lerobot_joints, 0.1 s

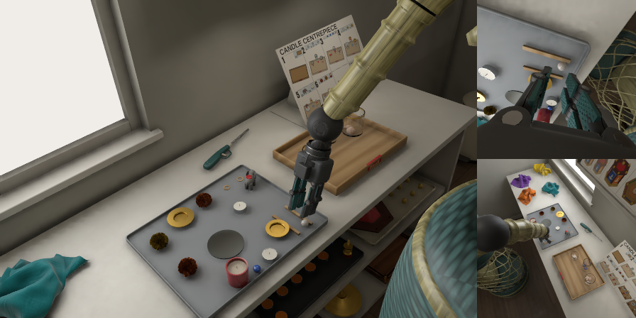R joints 143 28 15 128 -30 -22 113, 570 -162 77, -2 34 -94, -100 -3 0, 29. Torso joints 605. Base. Camera 4 439 876, 64 -46 -61, -63 -77 -8
{"j1.pos": 142.6, "j2.pos": 27.7, "j3.pos": 14.8, "j4.pos": 128.1, "j5.pos": -30.4, "j6.pos": -22.2, "j7.pos": 112.9, "grip.pos": 26, "t1.pos": 604.6, "forward.pos": 0.0, "left.pos": 0.0, "turn_left.pos": 0.0}

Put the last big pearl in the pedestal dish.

{"j1.pos": 141.3, "j2.pos": 27.5, "j3.pos": 15.3, "j4.pos": 128.7, "j5.pos": -30.6, "j6.pos": -20.1, "j7.pos": 113.3, "grip.pos": 26, "t1.pos": 605.4, "forward.pos": 0.0, "left.pos": 0.0, "turn_left.pos": 0.0}
